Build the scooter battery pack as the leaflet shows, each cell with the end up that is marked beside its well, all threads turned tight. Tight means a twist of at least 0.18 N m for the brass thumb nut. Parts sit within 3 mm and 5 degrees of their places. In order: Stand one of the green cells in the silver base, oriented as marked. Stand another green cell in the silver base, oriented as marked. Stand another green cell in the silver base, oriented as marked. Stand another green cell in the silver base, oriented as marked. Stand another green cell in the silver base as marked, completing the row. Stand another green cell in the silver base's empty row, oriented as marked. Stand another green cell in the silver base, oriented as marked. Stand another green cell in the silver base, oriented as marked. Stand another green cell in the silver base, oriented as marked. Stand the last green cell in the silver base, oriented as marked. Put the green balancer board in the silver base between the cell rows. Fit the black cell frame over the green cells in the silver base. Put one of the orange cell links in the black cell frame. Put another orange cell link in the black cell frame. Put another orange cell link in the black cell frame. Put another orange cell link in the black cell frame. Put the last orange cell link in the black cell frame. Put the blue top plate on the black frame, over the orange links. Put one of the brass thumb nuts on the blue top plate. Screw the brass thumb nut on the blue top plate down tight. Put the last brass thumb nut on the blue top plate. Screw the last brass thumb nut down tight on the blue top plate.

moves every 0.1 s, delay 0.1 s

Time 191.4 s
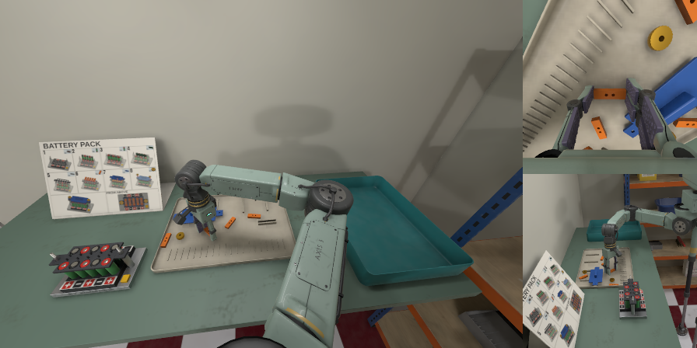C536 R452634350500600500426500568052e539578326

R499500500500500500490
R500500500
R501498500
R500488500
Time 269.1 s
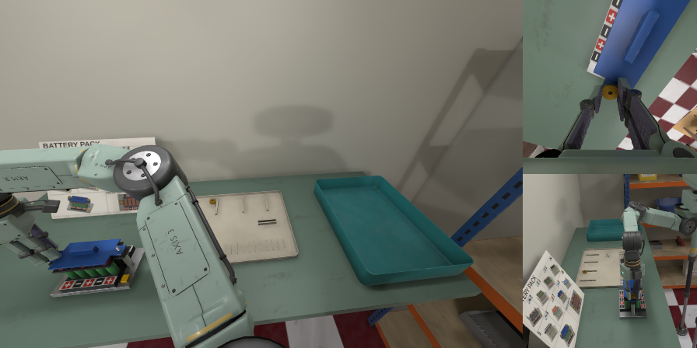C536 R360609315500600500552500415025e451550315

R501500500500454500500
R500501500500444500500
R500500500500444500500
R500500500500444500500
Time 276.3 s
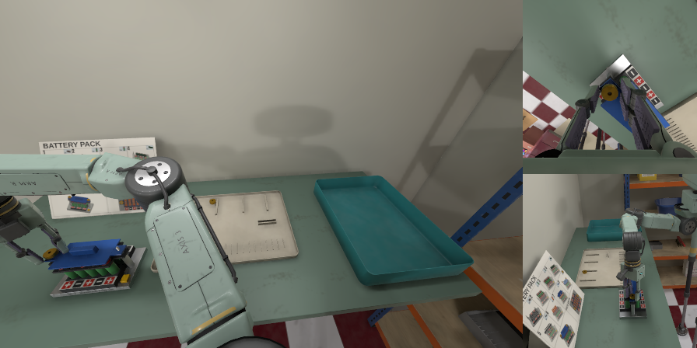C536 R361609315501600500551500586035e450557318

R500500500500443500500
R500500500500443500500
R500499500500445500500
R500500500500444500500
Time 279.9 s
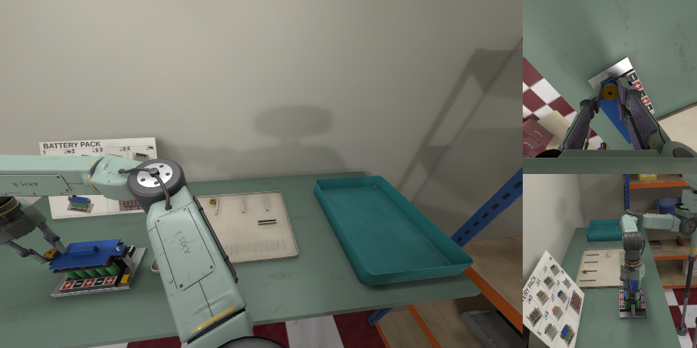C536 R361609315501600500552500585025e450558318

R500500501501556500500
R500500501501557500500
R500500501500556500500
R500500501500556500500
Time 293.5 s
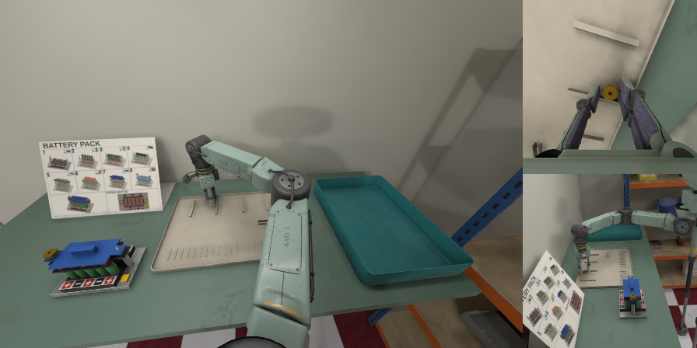C536 R447633389500600500463500593032e517575333

hold
hold
hold
R500500500500500500468
hold
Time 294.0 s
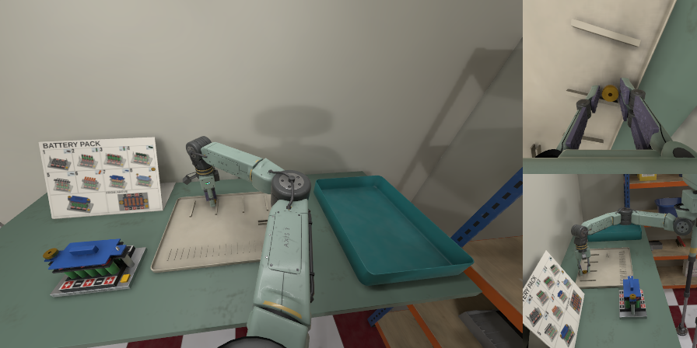C536 R447633389500600500463500593032e517575333

hold
hold
hold
hold
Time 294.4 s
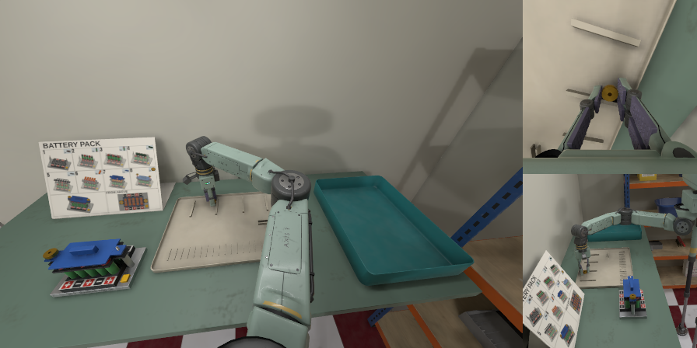C536 R447634389500600500463500593025e517575333

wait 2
R500497500
R500486500
R498474497500497500500
R491466486500486500500
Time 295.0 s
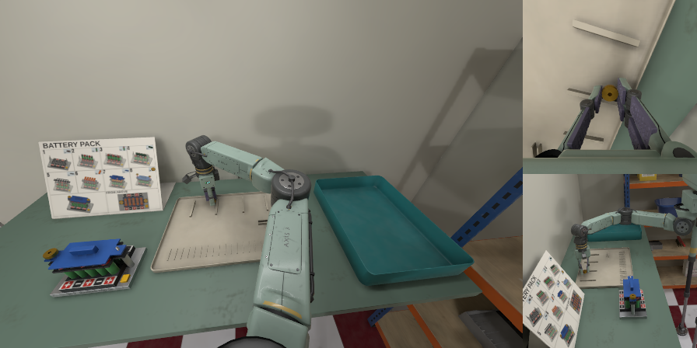C536 R447631389500600500463500593024e517574333

R483467473500474500500
R476472463500465500500
R474478458499460500500e495493500
R472482456499458500500e493498501
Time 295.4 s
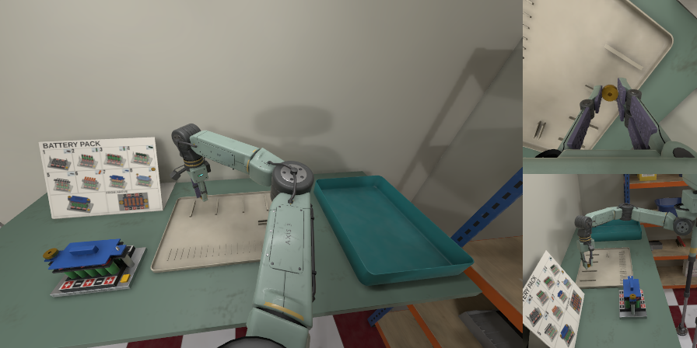C536 R440618379500600501435500576024e517568332

R472482456499457500500
R472482456499458499500
R472482455499458499500e486480498
R472482456500458500500e484479498
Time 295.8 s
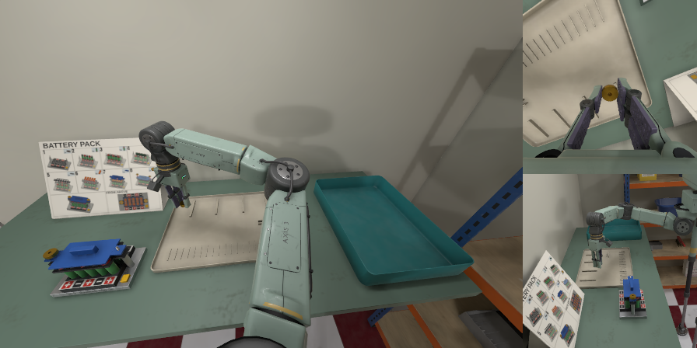C536 R429610361500600500403500525024e513566333

R472481456499458500500e481486499
R473482457499459500500
R472483457499459500500
R472482457499458500500
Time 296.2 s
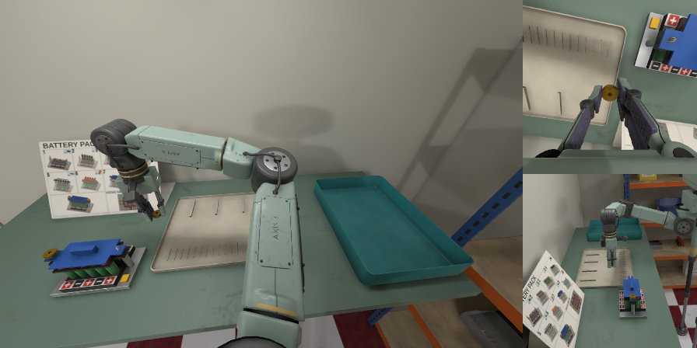C536 R417603342501600501406501465024e505559332

R473485457499459500500e474484496
R474496459500461500500e476487496
R479508466500467500500e479500499
R486518479499479500500
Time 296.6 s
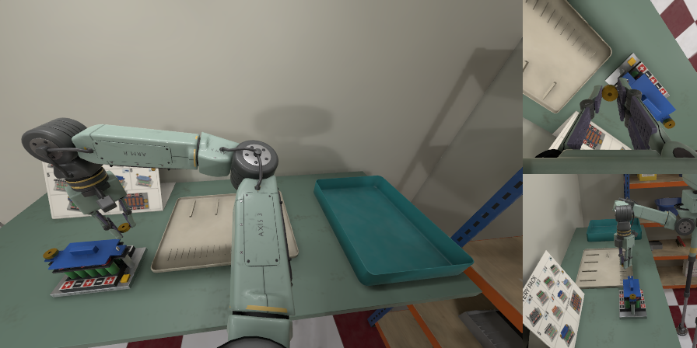C536 R406598325501600501442501419024e494555331

R495520493499493501500
R499513499
R501505500500500500500
hold
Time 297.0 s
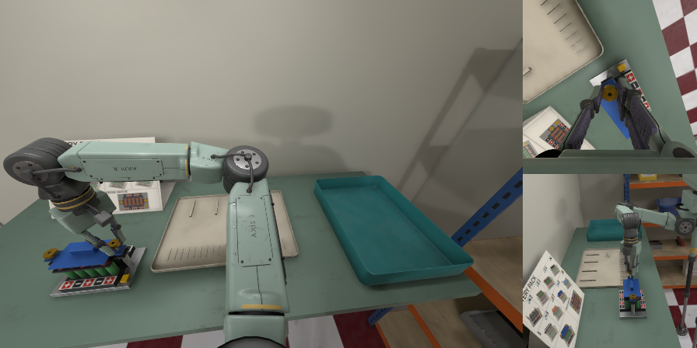C536 R402604319500600500458500409024e490558332

R500500500
R500500501
R499502501
R499505501
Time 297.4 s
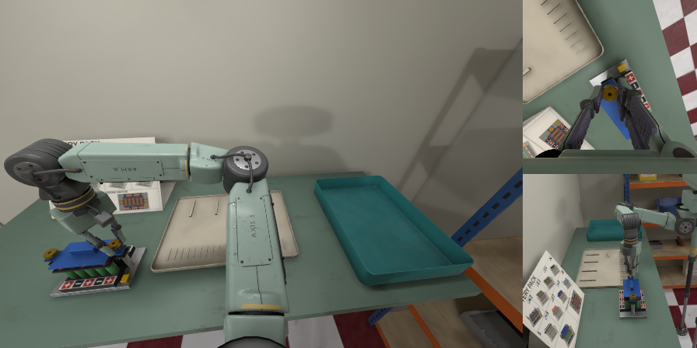C536 R403604319500600500458500409024e490558332

R499506500
R499506500
R500506500
R500505500
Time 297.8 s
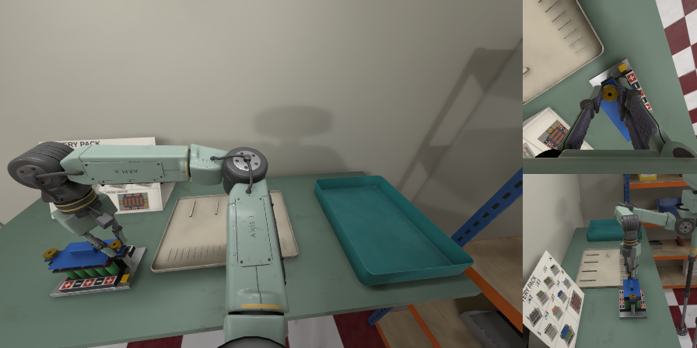C536 R402607319500600500458500409024e490560332

hold
R500500500
hold
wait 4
R500500500500500500510
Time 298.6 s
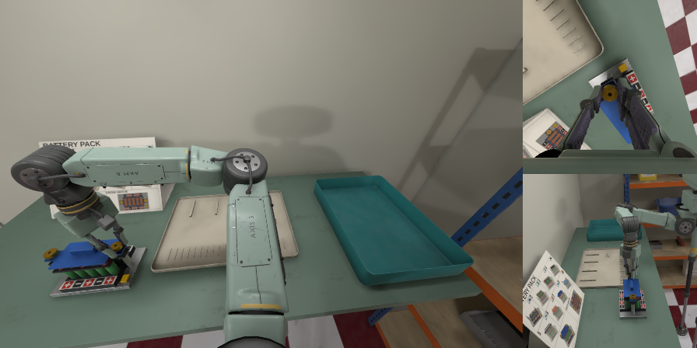C536 R402608319500600500458500409024e490560333

hold
hold
hold
hold
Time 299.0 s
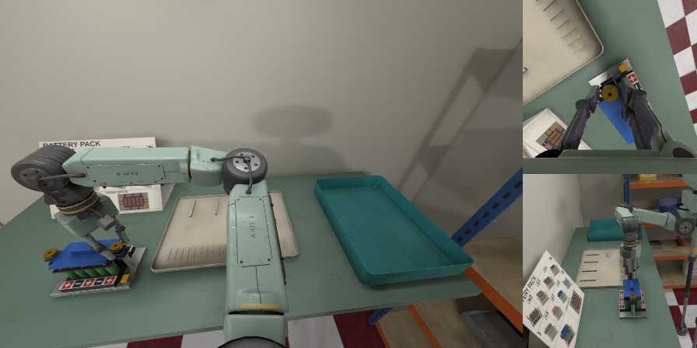C536 R402608319500600500458500409035e490560333

R500500500500496500500
R499499500500491500500
R499499500500488500500
R499499501500488500500
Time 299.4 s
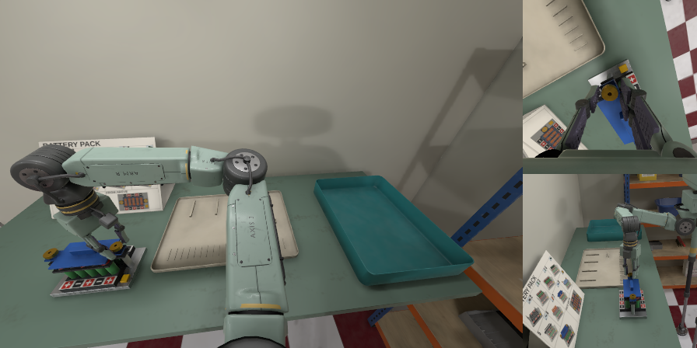C536 R402607319500600500466500406035e490560333

R499500501500492500500
hold
hold
hold
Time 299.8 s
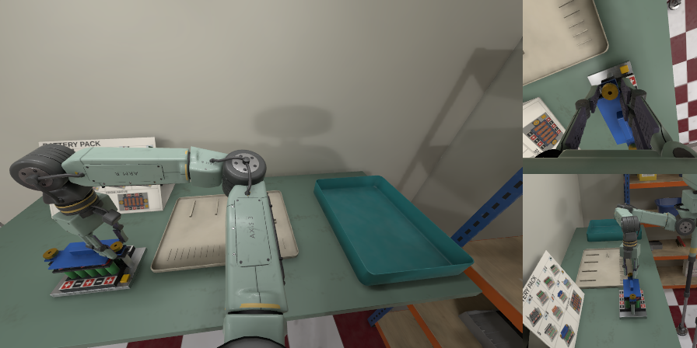C536 R401607319500600500475500403035e489561333

R500500500500523500466
R500500500500545500500
R500500500500556500500
R500500500500556500500
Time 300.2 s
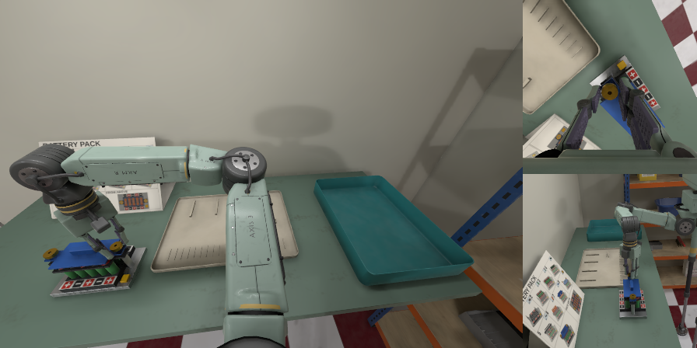C536 R401607319500600500438500422027e490559332

R500500499500556501500
R500500499500556500500
R500500500500556500500
R500500500500557500500e501492497
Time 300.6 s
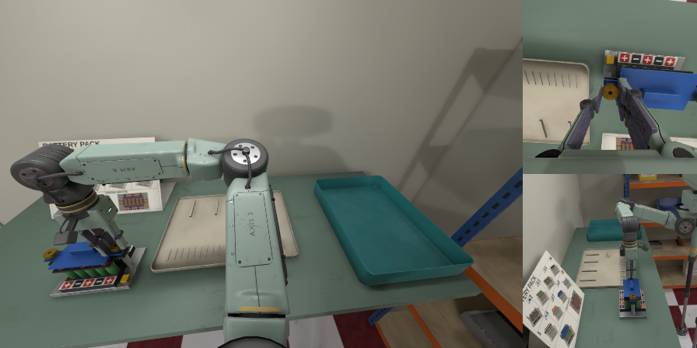C536 R402608319500600500400500492025e491554331

R500500500500556500500e500498499
R500500500500556500500
R500500500500557500500e500501501
R500500500500557500500e500502501
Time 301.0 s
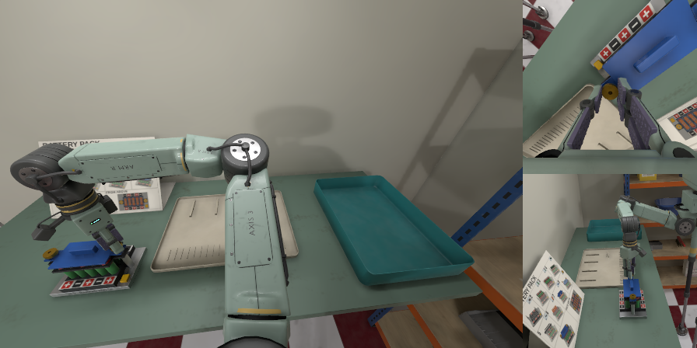C536 R402607319500600500425500567025e491550330

R500500500500556500500e500498499
R500500500500556500500e500501500
R500500500500557500500
R500500500500557500500e499505502
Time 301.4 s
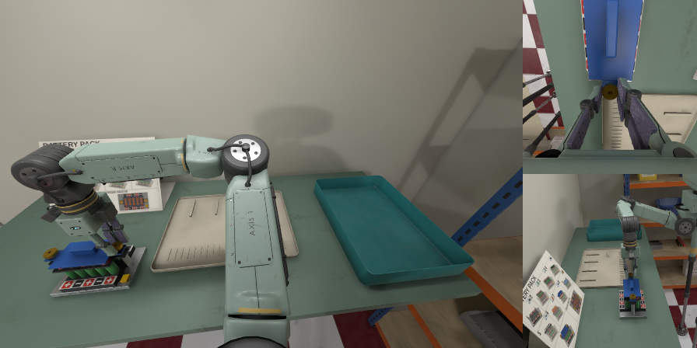C536 R402607319500600500498500600025e491551330

R500500500500556500500
R500500500500557500500e500499500
R501500500500557500500e500503501
R501500500500557500500
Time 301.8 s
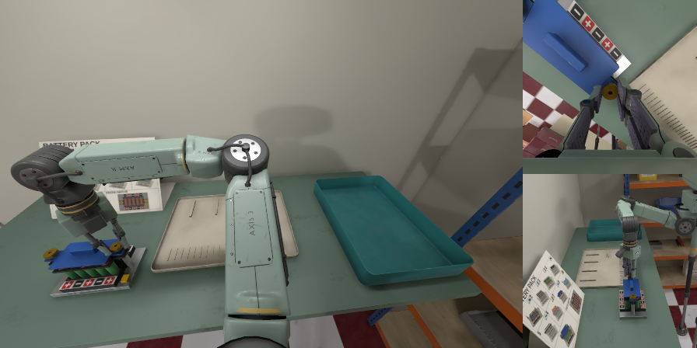C536 R401608319499600500572500570025e491551330

R501500500500556500500e500498499
R501500500500555500500e499501500
R501500500499555500500
R501500500499557500500e499500500
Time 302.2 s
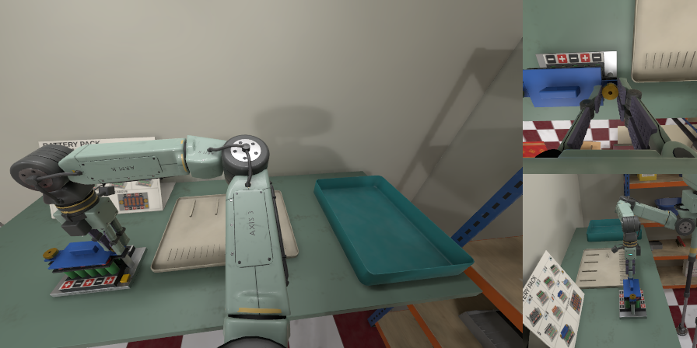C536 R401607319499600500600501496025e491551330

R501500500500557499500e499501501
R501500500500552499500
R501500500500534500500
hold
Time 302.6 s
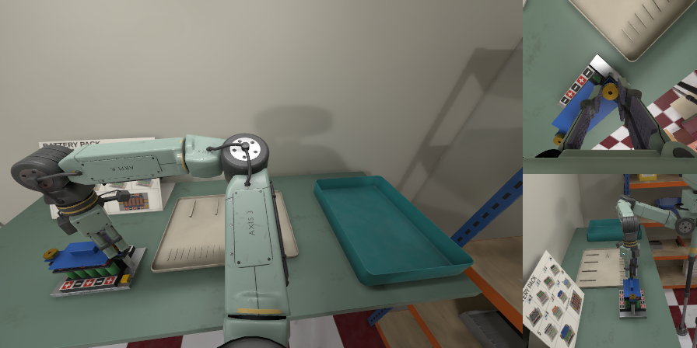C536 R401608319500600500570501428025e491550330

hold
hold
R501500499500477499510
R501500499500455499500
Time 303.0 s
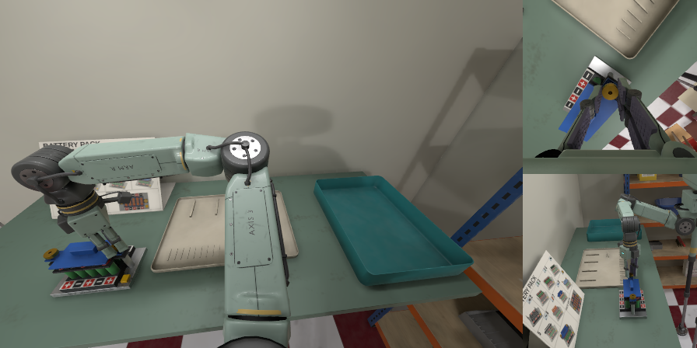C536 R401608319500600500568501427025e492549329

R500500500500445500500
R500500500500444500500e498519506
R500500500500444500500
R500501500500444500500
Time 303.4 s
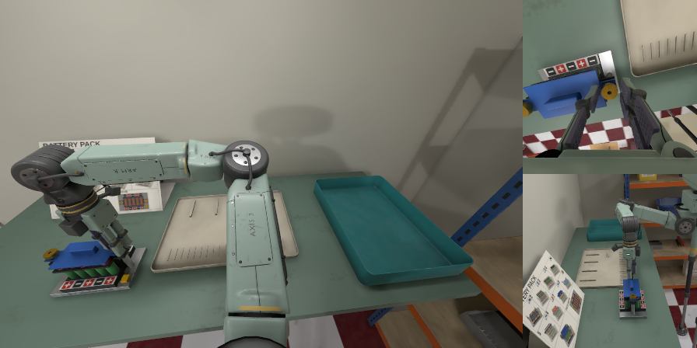C536 R402608319500600500600500496035e491555331

R500500500500444500500
R500500500500444500500
R500500500500444500500
R500500500500445500500
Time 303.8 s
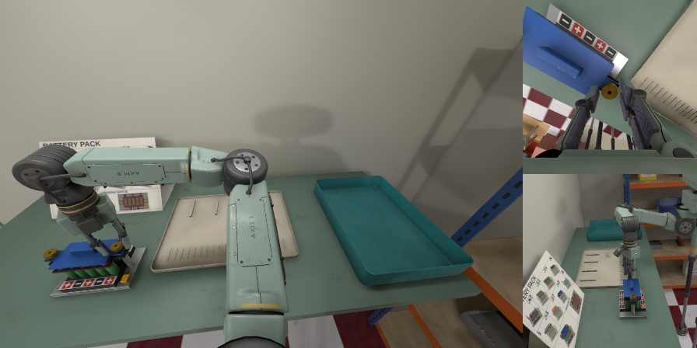C536 R402608319500600500571500570035e490561333

R499500499500445500500e498497499
R500500500500445500500
R500500500500445500500
R500501500500444500500e501499500
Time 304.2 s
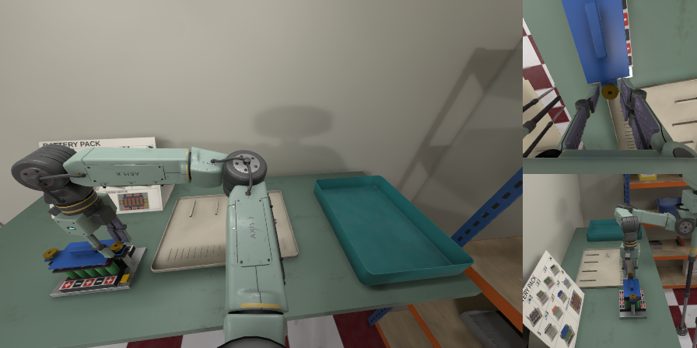C536 R402608319500600500499500600035e490562333

R500500500500444500500
R501499500500444500500
R500500500500444500500e500504501
R500501500500445500500e501492498
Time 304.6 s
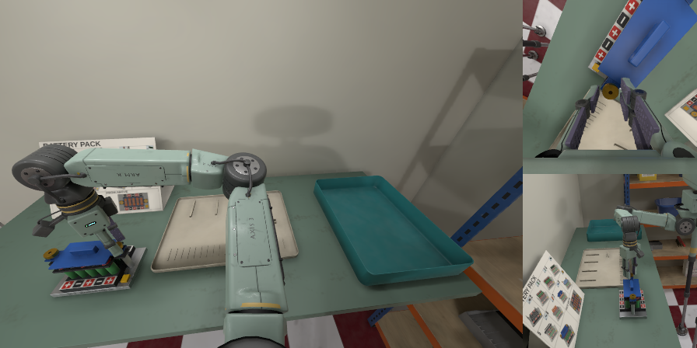C536 R402608319500600499427500568035e489563333

R500500500500444500500
R500499500500444500500
R499500500500444500500e499496499
R500501500500443500500
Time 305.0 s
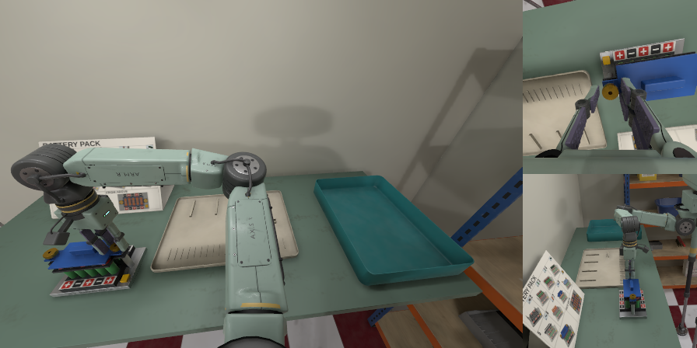C536 R402607319500600500400500494035e489563333

R501500500500444500500
R500500500500444500500e500504501
R499500501500444500500e502494499
R500500500500448500500
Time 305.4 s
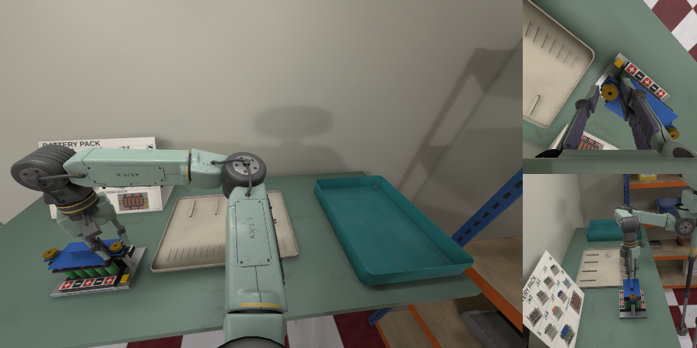C536 R402608319500600500435500424035e489563333

R500500500500467500500
R500500500500487500500
hold
hold
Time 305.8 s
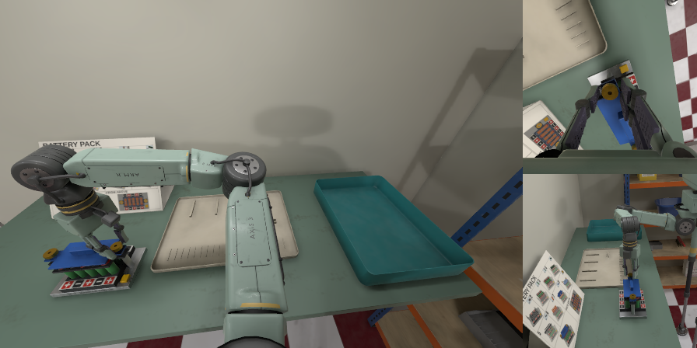C536 R402608319500600500471500404035e489563333

R500500500500523500465
R500500500500546500500
R500500500500556500500
R500500500500556500500e504484496
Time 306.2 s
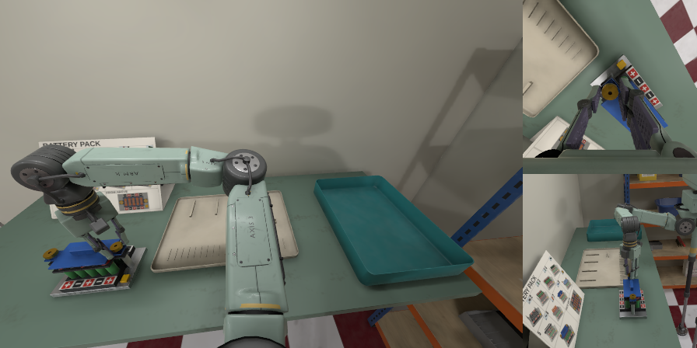C536 R402608319500600500434500425027e490561333

R500501500500556500500
R500501499500556500500
R500501499500557500500
R500501499500556500500
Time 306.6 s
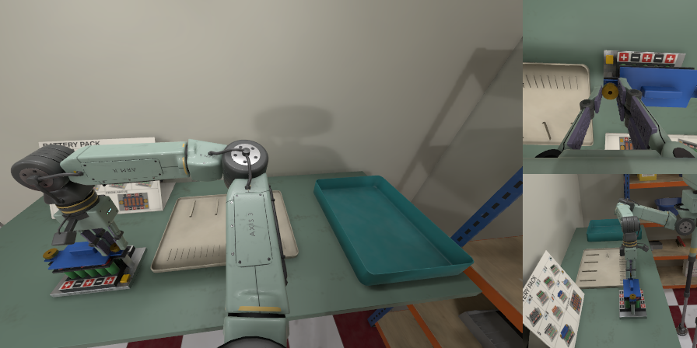C536 R402608319500600500400500496025e491554331

R500501500500557500500e501496499
R500501500500557500500e500500500
R500501500500557500500e500498499
R500501500500556500500e499501500
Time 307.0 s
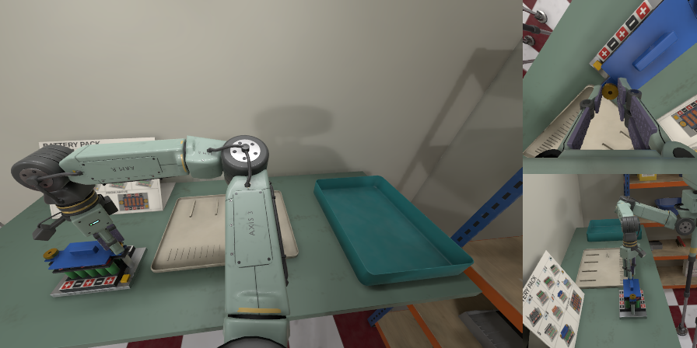C536 R402608319500600500429500571025e491551330

R500501500500556500500
R500501500500557500500e500505502
R500501500500556500500e501505502
R500501500500556500500e500500500
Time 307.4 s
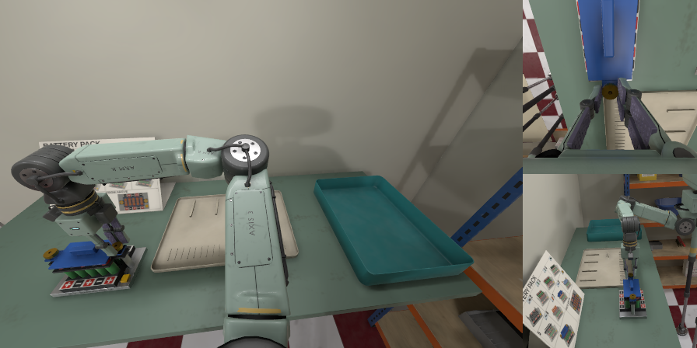C536 R402608319500600500503500600025e491551330

R500501500500556500500e500501500
R500501501500557500500
R500501501500557500500e499500500
R501501500500556500500e500502501
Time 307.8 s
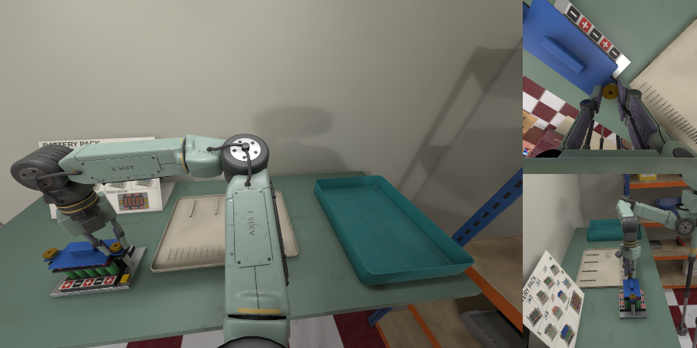C536 R401608319500600500575500567025e491550330

R501501500500556500500
R501501500500555500500e500502501
R501501500500555500500e499503501
R501501500500556500500e499506502
